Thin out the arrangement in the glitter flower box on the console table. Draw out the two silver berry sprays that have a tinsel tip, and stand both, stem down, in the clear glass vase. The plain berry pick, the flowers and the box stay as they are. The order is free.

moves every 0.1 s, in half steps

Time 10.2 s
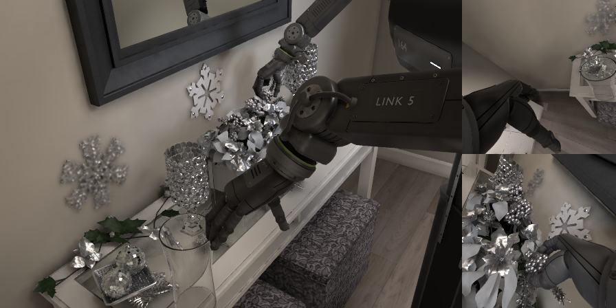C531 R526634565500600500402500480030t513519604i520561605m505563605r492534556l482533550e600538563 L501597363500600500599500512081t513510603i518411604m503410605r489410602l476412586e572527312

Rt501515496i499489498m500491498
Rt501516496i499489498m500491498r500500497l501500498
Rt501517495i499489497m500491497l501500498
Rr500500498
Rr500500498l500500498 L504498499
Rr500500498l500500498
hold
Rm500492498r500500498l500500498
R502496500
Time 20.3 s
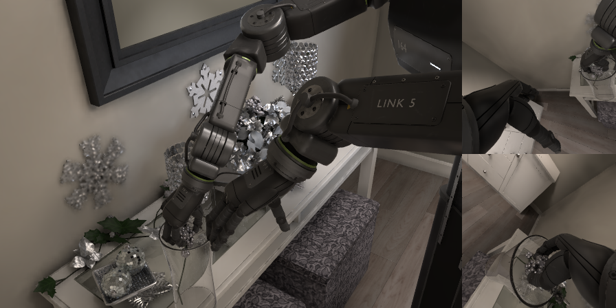C531 R471640409501597525423516438026t513520604i520557605m505561605r491536547l481535543e517559475 L501597362500600500599500512081t513510603i518411604m503410605r489410602l476412586e573528312

hold
Rt501513497i499494499m500493498
Rt500504499i500498499m500498499
Rt500499500i500501500m500501500
Rt500499500m500501500
Rt500499500i500502500m500502500
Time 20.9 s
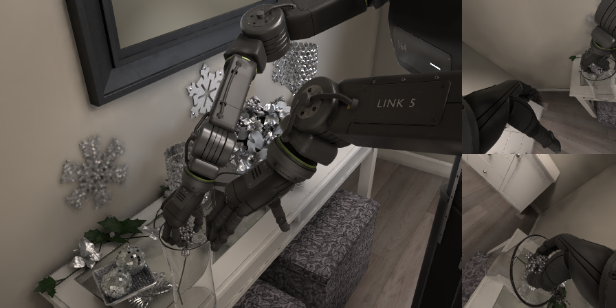C531 R471640409501597525423516438029t513518604i520558605m505562605r491536547l481535543e517559475 L501597362500600500599500512081t513510603i518411604m503410605r489410602l476412586e573528312

Rt500498500i500503500m500503500
Rt500494500i500507500m500506500r500499501l500500501
Rt500493500i500507500r500498503l500500502
Rt500495500m500503500r500498505l500499503
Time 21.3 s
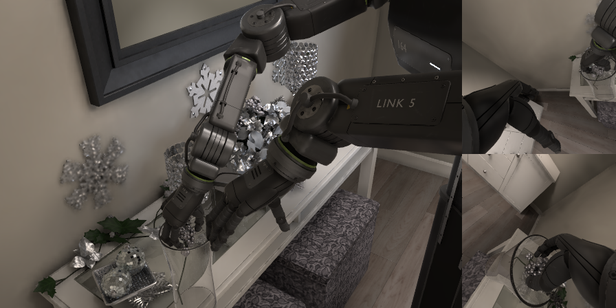C531 R471640409501597525423516438040t513513604i520565605m505566605r491535548l481535544e517559475 L501597362500600500599500512081t513510603i518411604m503410605r489410602l476412586e573528312

Ri500503500l501498505
hold
Rr501500502l500500502
Rl500500501
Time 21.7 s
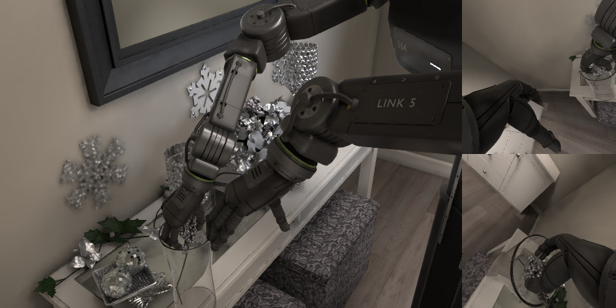C531 R471640409501597524423516438044t513511604i520567605m506567605r492534553l481534548e517559475 L501597362500600500599500512081t513510603i518411604m503410605r489410602l476412586e573528312

Rr500500502l500500501
Rm500502501r500500502l501499502
hold
Rr500500501
R502488502m499501500
R502472502
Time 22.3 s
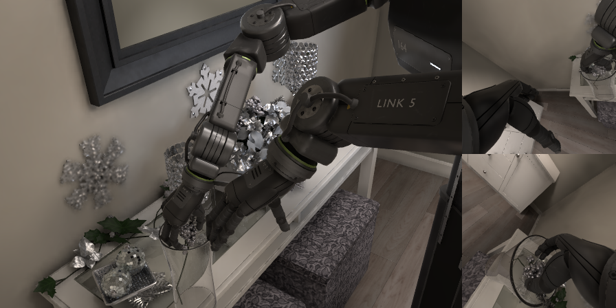C531 R471639409501597524423516438045t513511604i520567605m505568606r492534555l482533550e517559475 L501597362500600500599500512081t513510603i518411604m503410605r489410602l476412586e573528312

R502448502
R502426502m500499499e484454513
R502410502e482442515
R503402504m501499500
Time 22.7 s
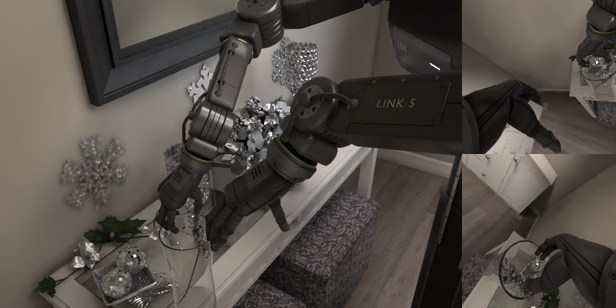C531 R471627409501597524423516438044t513511604i520567605m505568605r492534555l482533550e515552478 L501597362500600500599500512081t513510603i518411604m503410605r489410602l476412586e573528312

R506402511500502500500
R508404525500508500500
R512422551498518500500
R520448582496528503500
